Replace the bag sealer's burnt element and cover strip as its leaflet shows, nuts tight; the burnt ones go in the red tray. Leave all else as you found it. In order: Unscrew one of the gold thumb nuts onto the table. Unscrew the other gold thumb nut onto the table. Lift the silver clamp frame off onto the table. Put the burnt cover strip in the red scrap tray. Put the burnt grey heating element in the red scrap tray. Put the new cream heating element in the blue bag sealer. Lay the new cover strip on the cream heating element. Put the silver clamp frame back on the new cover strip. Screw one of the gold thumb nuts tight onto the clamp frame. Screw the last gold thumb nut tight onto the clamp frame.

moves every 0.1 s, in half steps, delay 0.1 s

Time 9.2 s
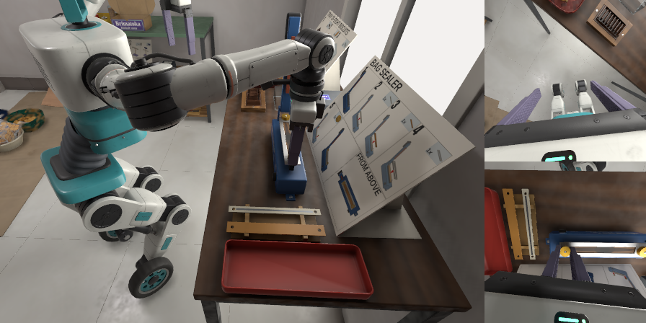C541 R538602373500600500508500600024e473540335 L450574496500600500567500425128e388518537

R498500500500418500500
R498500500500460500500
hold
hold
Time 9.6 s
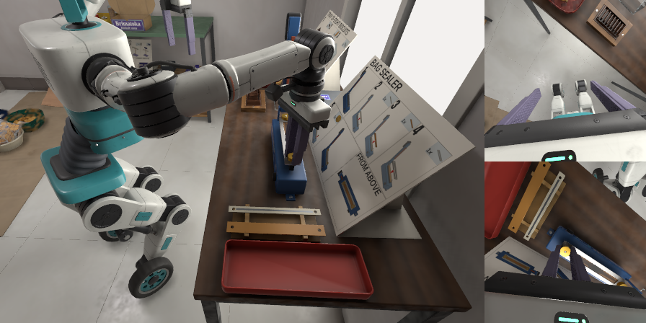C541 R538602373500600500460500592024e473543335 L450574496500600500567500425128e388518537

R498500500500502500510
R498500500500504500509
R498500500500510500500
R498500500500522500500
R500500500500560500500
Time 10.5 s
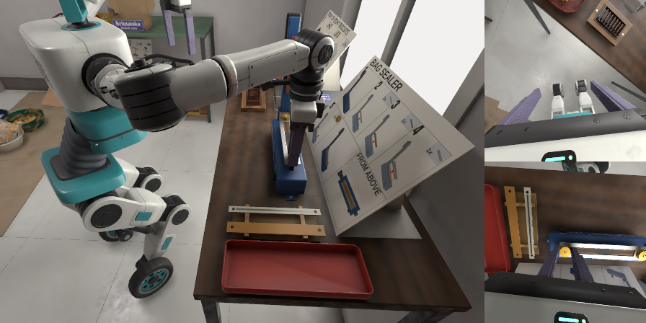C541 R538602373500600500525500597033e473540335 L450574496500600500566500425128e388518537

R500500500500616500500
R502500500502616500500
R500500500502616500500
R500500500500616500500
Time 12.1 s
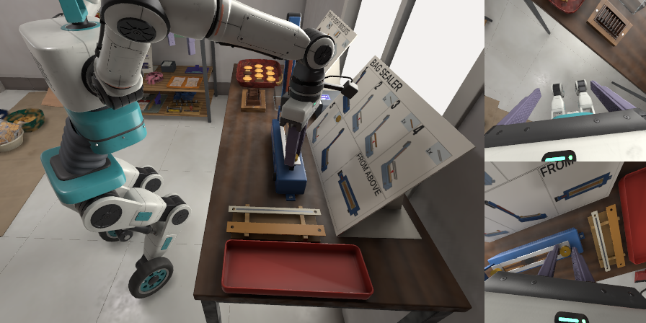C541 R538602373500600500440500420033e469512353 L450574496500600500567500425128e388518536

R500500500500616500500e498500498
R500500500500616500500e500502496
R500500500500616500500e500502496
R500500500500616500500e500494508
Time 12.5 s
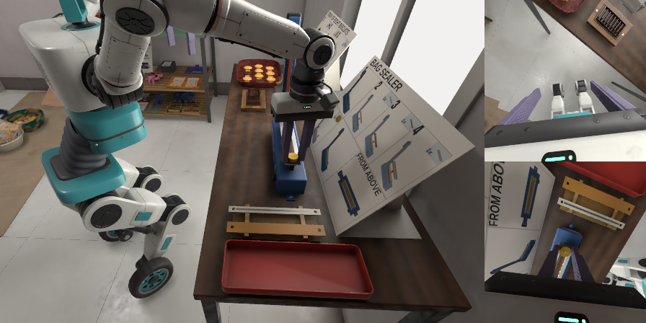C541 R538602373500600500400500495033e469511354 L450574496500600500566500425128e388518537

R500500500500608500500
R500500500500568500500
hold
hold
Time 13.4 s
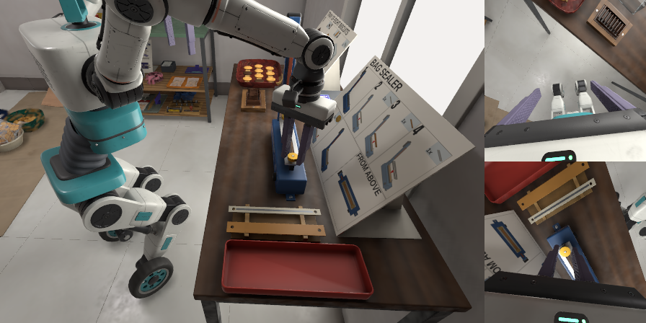C541 R538602373500600500423500564033e469508358 L450574496500600500567500425128e388518537

R500500500500492500500
R500500500500480500500
R500500500500442500500
R500500500500404500500
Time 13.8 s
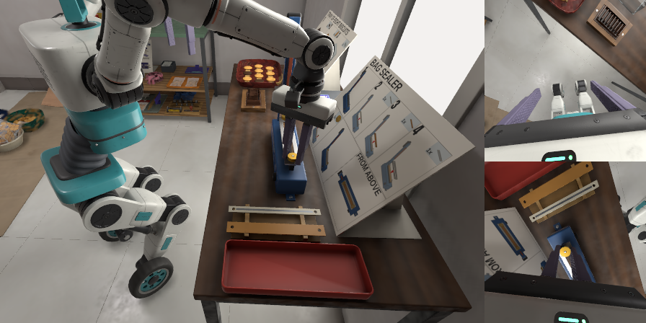C541 R538602373500600500418500558025e469509357 L450574496500600500566500425128e388518537

R500500500500388500500
R500500500500384500500
R500500500500384500500
R500500500500384500500
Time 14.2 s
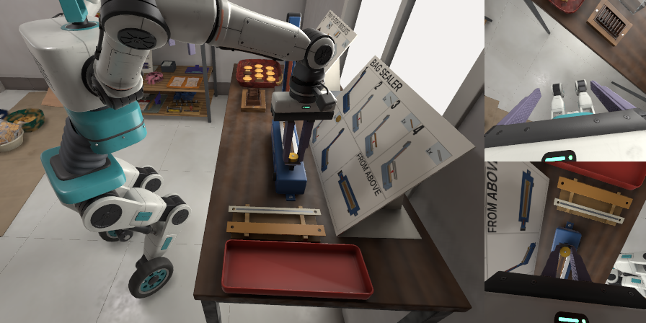C541 R538602373500600500402500482025e469516349 L450574496500600500567500425128e387518537

R500500500500384500500
R500500500500384500500
R500500500500384500500
R500500500500384500500
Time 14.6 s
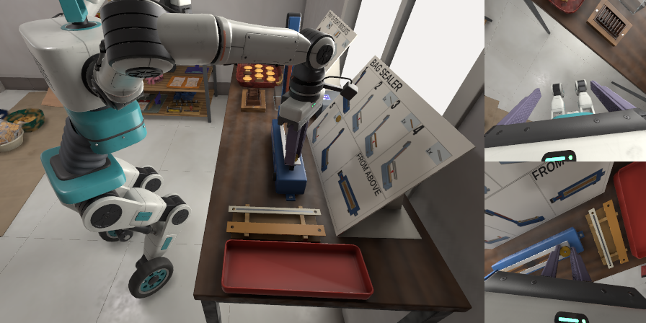C541 R538602373500600500451500413025e470524342 L450574496500600500566500425128e387518537

R500500500500384500500
R500500500500384500500
R500500500500384500500
R500500500500384500500
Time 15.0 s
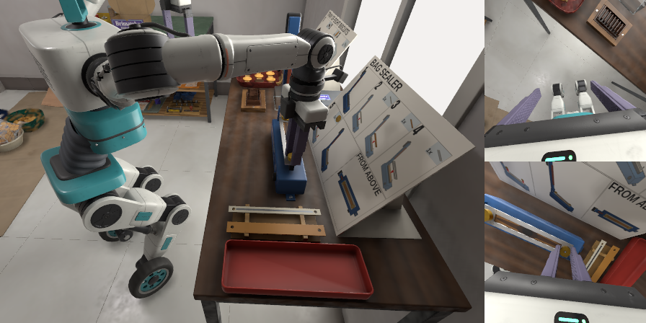C541 R538602373500600500536500407025e471531338 L450574496500600500567500425128e388518537

R500500500500384500500
R500500500500384500500
R500500500500384500500
R500500500500382500500
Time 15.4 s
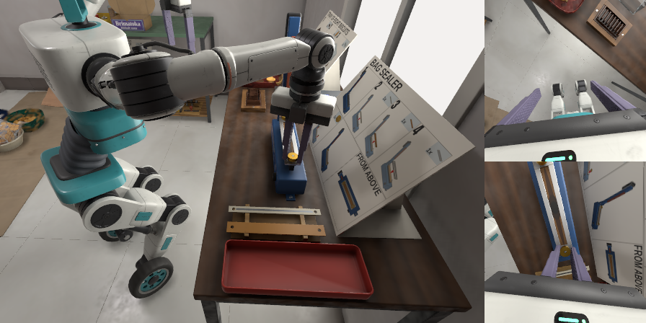C541 R538602373500600500595500469025e472537336 L450574496500600500567500425128e388518537

R500500500500382500500
R500500500500384500500
R500500500500384500500
R500500500500384500500
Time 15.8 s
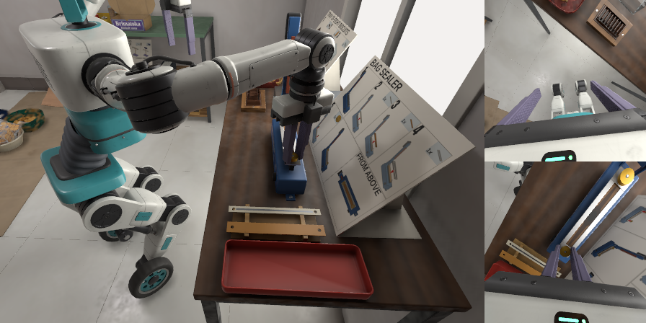C541 R538602373500600500584500554025e473541335 L450574496500600500567500425128e388518537

R500500500500384500500
R500500500500384500500
R500500500500384500500
R500500500500392500500
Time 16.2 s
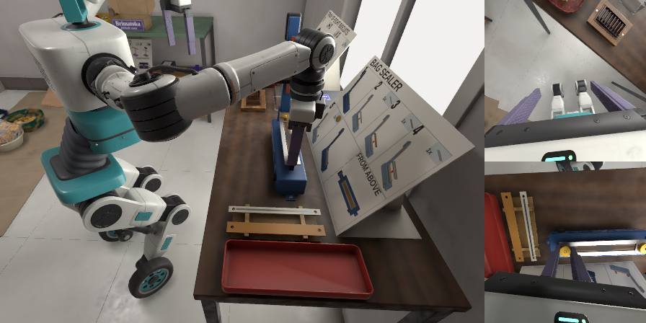C541 R538602373500600500512500599025e474545335 L450574496500600500566500425128e388518537

R500500500500432500500
R500500500500476500500
R500500500500496500500
hold
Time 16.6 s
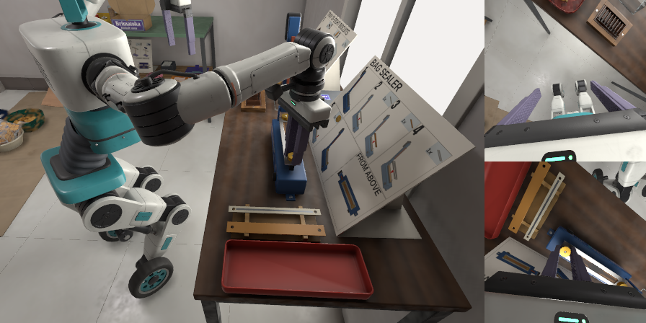C541 R538602373500600500461500592025e474546334 L450574496500600500567500425128e388518537

R500500500500500500510
R500500500500500500507
R500500500500502500500
R500500500500508500500
R500500500500522500500
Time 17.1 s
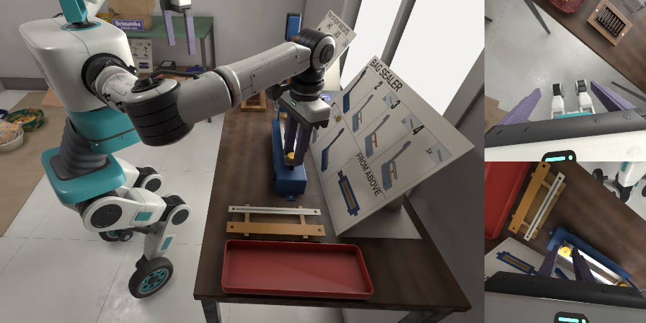C541 R538602373500600500462500592035e474546334 L450574496500600500566500425128e388518537

R500498500500558500500
R500498500500596500500
R500500500500612500500
R500500500500616500500
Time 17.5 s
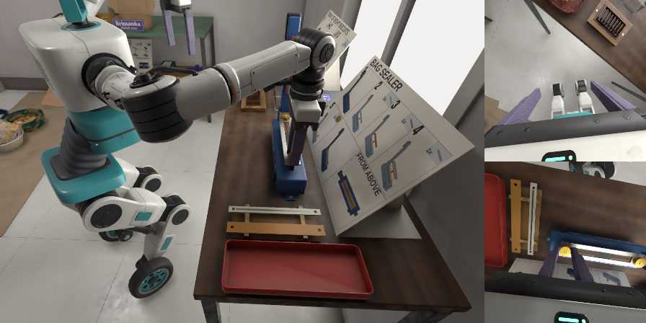C541 R538602373500600500514500599032e474545335 L450574496500600500567500425128e388518537

R500500500500618500500e498490502
R500500500500618500500
R500500500500616500500
R500500500500616500500
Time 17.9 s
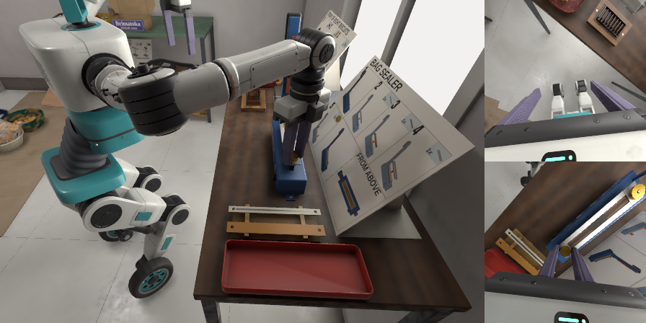C541 R538602373500600500585500552032e473542335 L450574496500600500567500425128e388518537

R500500500500616500500
R500500500500616500500
R500500500500616498500
R500500500500616498500
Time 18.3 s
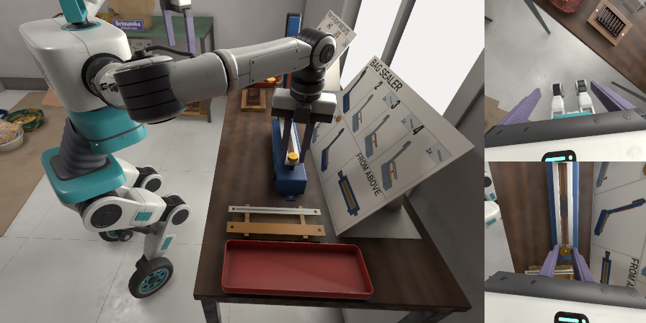C541 R538602373499600500594500467032e473538336 L450574496500600500567500425128e388518537

R500500500500616500500
R500500502502616500500
R500500500500616498500
R500498500500616500500
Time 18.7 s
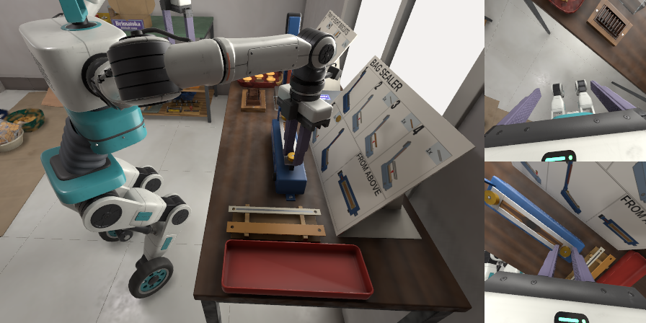C541 R538602373500600500535500406032e471532338 L450574496500600500566500425128e388518537

R500500500500616500500
R500500500500616500500
R500500500500616500500
R500500500500616500500
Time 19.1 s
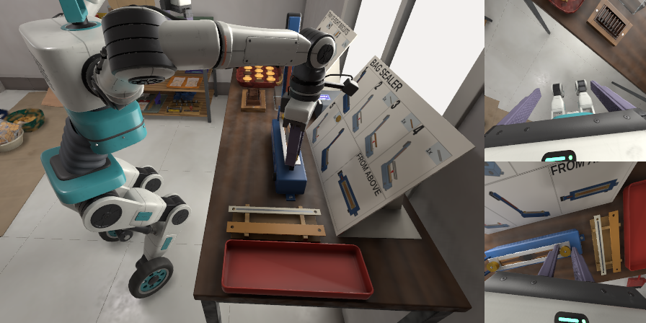C541 R538602373500600500449500414032e470525342 L450574496500600500567500425128e388518537

R500500500500616500500
R500500500500616500500e495468524
R500498500500616500500
R500500500500616500500
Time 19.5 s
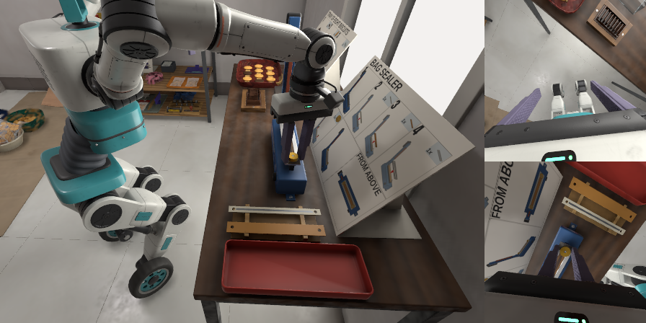C541 R538602373500600500401500484032e469518347 L450574496500600500567500425128e388518537

R500500500500616500500
R500500500500608500500
R500500500500566500500
R500500500500522500500
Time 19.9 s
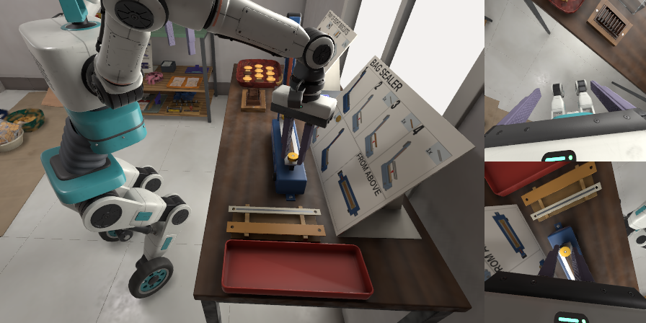C541 R538602373500600500421500561032e469510356 L450574496500600500567500425128e388518537

R500500500500504500500
hold
hold
R500500500500498500483
R500500500500496500500
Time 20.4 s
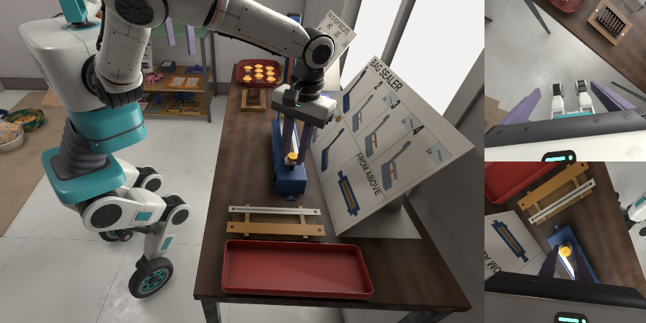C541 R538602373500600500424500565032e469509357 L450574496500600500566500425128e388518537

R500500500500490500500
R500500500500480500500
R500500500500442500500
R500500500500404500500
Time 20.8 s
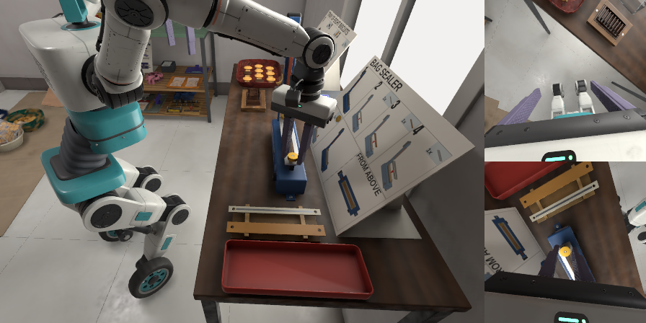C541 R538602373500600500418500558032e469510356 L450574496500600500566500425128e388518537

R500500500500388500500
R500500500500384500500
R500500500500384500500
R500500500500384500500
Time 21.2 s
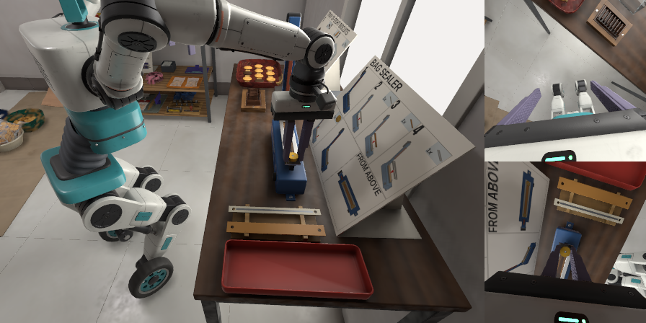C541 R538602373500600500402500482024e469517348 L450574496500600500567500425128e388518537

R500500500500384500500
R500500500500384500500
R500500500500384500500
R500500500500384500500
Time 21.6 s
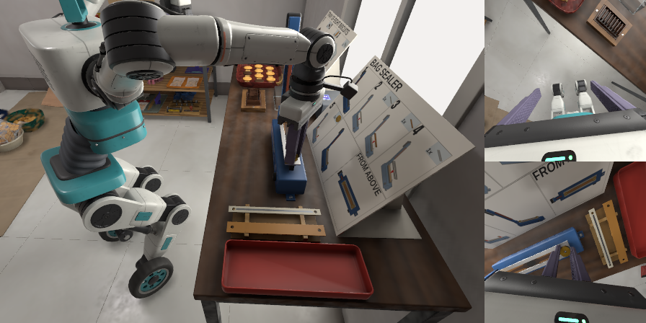C541 R538602373500600500451500413024e470525342 L450574496500600500566500425128e387518537

R500500500500384500500
R500500500500384500500
R500500500500384500500
R500500500500384500500
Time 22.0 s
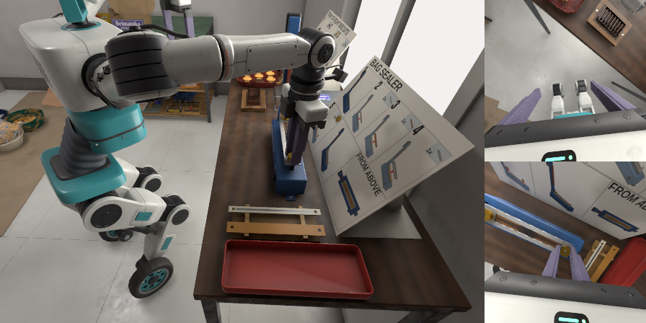C541 R538602373500600500536500407024e471532338 L450574496500600500567500425128e388518537

R500500500500384500500
R500500500500384500500
R500500500500384500500
R500500500500384500500
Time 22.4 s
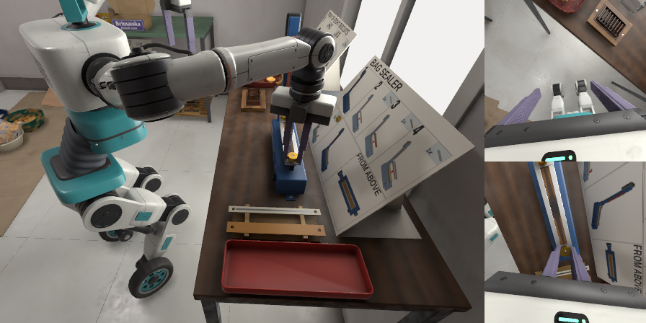C541 R538602373500600500595500469024e472537336 L450574496500600500567500425128e388518537

R500500500500384500500
R500500500500382500500
R500500500500382500500
R500500500500384500500
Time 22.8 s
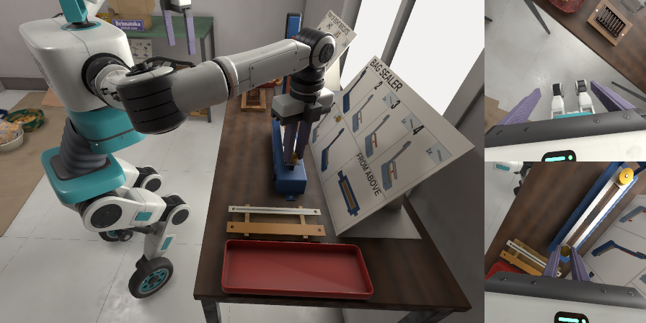C541 R538602373500600500584500554024e473542335 L450574496500600500567500425128e388518537

R500500500500384500500
R500500500500384500500
R500500500500384500500
R500500500500392500500
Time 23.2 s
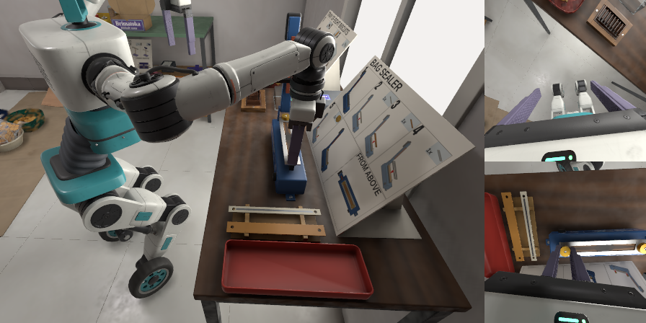C541 R538602373500600500512500599024e474545335 L450574496500600500566500425128e388518537

R500500500500432500500
R500500500500476500500
hold
hold
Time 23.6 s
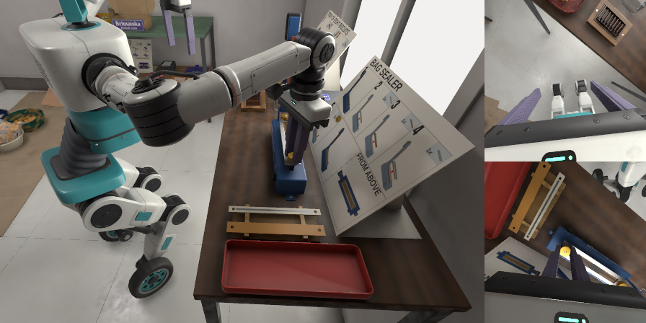C541 R538602373500600500461500592024e474546334 L450574496500600500567500425128e388518537

R500500500500500500510
R500500500500502500509
R500500500500508500500
R500500500500522500500
R500500500500558500500
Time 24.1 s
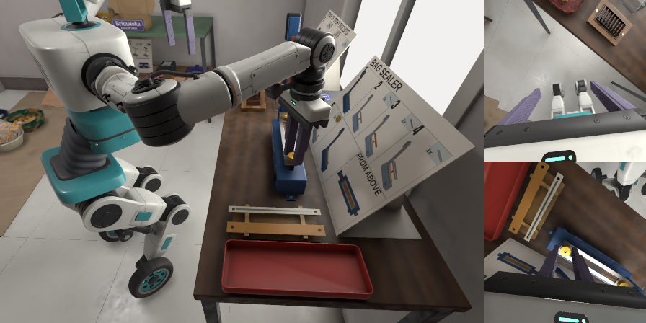C541 R538602373500600500465500594033e474546334 L450574496500600500566500425128e388518537

R500500500500596500500
R500500500500614500500
R500500500500616500500e498494500
R500500500500616500500
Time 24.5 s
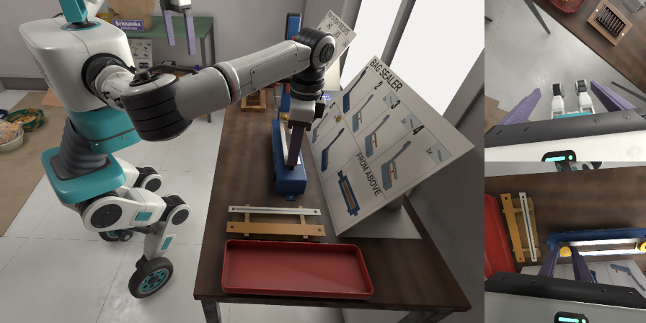C541 R538602373500600500535500594033e474544335 L450574496500600500567500425128e388518537

R500500500500616500500
R500500500500616500500
R500500500500616500500
R500500500500618500500
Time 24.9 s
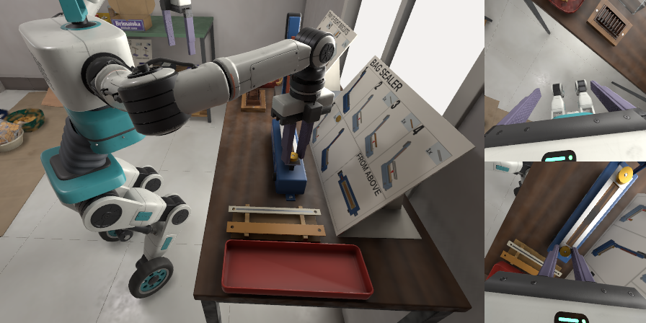C541 R538602373500600499595500533033e473542335 L450574496500600500566500425128e388518537

R500500500500618498500
R500500500500616498500
R500498500502616500500
R500500500502616500500
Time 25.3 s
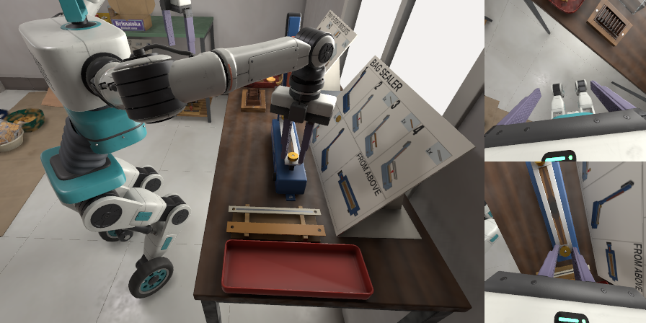C541 R538602373500600499585500447033e472537336 L450574496500600500567500425128e388518537

R500500500500616500500
R500500500500616500500
R500500500500616500500
R500500500500616500500
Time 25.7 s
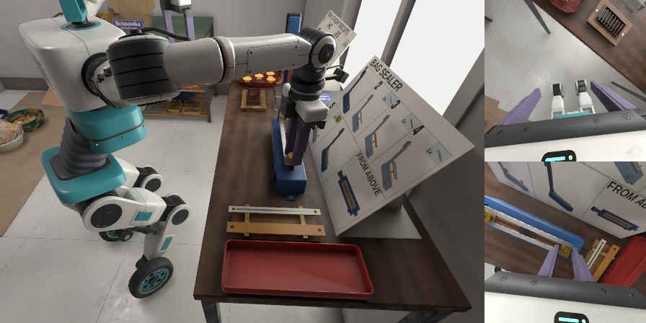C541 R538602373500600500513500401033e471532338 L450574496500600500567500425128e388518537

R500500500500616500500
R500500500500616500500
R500498500500616500500
R500498500500616500500
